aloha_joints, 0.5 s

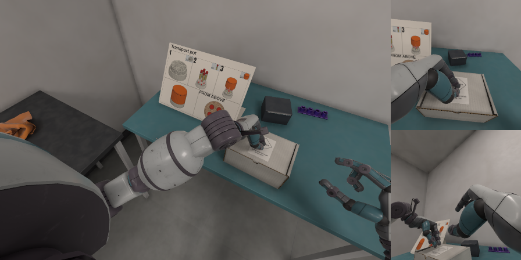R joints -6 30 5 120 141 -39 -68, 488 -178 229, 35 92 -18, 52 -3 86, 31, tips 21 23 154, 22 94 155, 9 54 93. L joints 23 24 -29 130 13 -79 71, 567 18 136, 16 -55 -82, -96 -28 0, 0, tips 20 -47 150, 27 -63 155, 9 -55 82. Torso joints 549. Base. Head 29 50. Camera 121 37 673, 56 31 -77, 48 -88 0
[0.406, 0.423, -0.514, 2.272, 0.233, -1.377, 1.242, 0.00, 0.020, -0.047, 0.150, 0.027, -0.063, 0.155, 0.009, -0.055, 0.082, -0.103, 0.516, 0.084, 2.093, 2.468, -0.686, -1.185, 0.26, 0.021, 0.023, 0.154, 0.022, 0.094, 0.155, 0.009, 0.054, 0.093, 0.549, 0.000, 0.000, 0.000, 0.503, 0.881]

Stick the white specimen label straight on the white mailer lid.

[0.353, 0.441, -0.528, 2.280, 0.206, -1.336, 1.252, 0.00, 0.020, -0.048, 0.150, 0.027, -0.068, 0.156, 0.009, -0.055, 0.081, -0.104, 0.515, 0.083, 2.089, 2.468, -0.687, -1.186, 0.26, 0.021, 0.022, 0.154, 0.022, 0.094, 0.155, 0.009, 0.054, 0.093, 0.550, 0.000, 0.000, 0.000, 0.502, 0.881]
